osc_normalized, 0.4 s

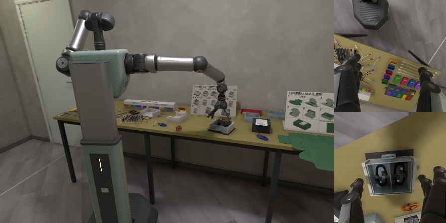R 304 -758 98, 0 -1 -100, 53 85 -1, 126, tips 0 -73 146, 23 95 135, 0 73 147, -23 96 135. L 403 328 337, 0 1 -100, 0 100 1, 126, tips 0 76 145, 23 -74 147, 0 -74 147, -23 -74 147. Base. Camera -1153 -531 659, 94 11 -32, 11 -99 -4

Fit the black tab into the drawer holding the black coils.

[0.034, 0.125, 0.019, 0.003, 0.003, 0.025, -0.84, 0.000, 0.053, -0.004, 0.000, 0.016, -0.013, 0.000, -0.059, 0.001, 0.000, 0.022, -0.019, 0.000, 0.000, 0.000, 0.000, 0.000, 0.000, -1.00, 0.000, 0.000, 0.000, 0.000, 0.000, 0.000, 0.000, 0.000, 0.000, 0.000, 0.000, 0.000, 0.000, 0.000, 0.000]
